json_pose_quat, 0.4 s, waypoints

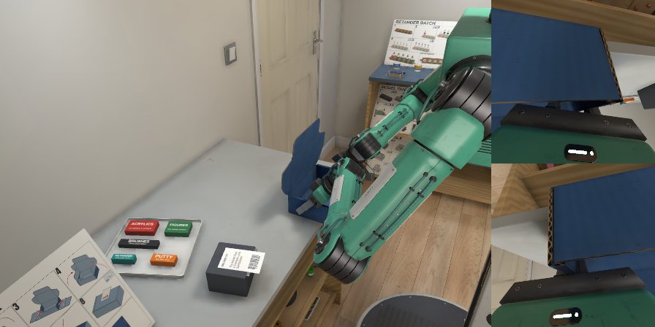R 485 -123 852, 65 -1 -76, 1 100 0, 9. L 485 98 855, 65 18 -74, -6 98 19, 35. Base. Camera 64 1026 1649, 49 -71 -52, -85 -53 -7
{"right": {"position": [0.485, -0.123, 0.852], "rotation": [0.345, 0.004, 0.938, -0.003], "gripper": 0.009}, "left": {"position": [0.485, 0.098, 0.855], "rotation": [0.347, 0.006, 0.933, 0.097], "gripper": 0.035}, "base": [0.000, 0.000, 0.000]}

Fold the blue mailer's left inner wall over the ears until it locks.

{"right": {"position": [0.484, -0.123, 0.845], "rotation": [0.344, -0.001, 0.939, -0.001], "gripper": 0.000}, "left": {"position": [0.487, 0.104, 0.856], "rotation": [0.344, 0.002, 0.937, 0.060], "gripper": 0.017}, "base": [0.000, 0.000, -0.001]}
